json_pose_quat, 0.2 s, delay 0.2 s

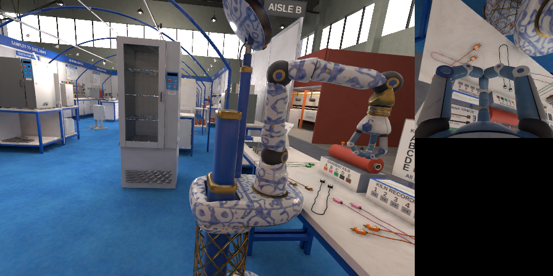R 297 -194 1155, 0 6 -100, -5 100 6, 3, tips 0 -10 132, 8 5 132, -8 4 132. Base. Camera -327 -796 1325, 11 97 -20, 99 -10 6
{"arm": {"position": [0.297, -0.194, 1.155], "rotation": [0.001, 0.027, -0.999, -0.030], "gripper": 0.003, "thumb": [0.000, -0.010, 0.132], "index": [0.008, 0.005, 0.132], "middle": [-0.008, 0.004, 0.132]}, "base": [0.000, 0.000, 0.000]}

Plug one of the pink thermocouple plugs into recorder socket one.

{"arm": {"position": [0.358, -0.145, 1.087], "rotation": [0.004, 0.078, -0.993, -0.088], "gripper": 0.005, "index": [0.009, 0.006, 0.132], "middle": [-0.009, 0.005, 0.133]}}
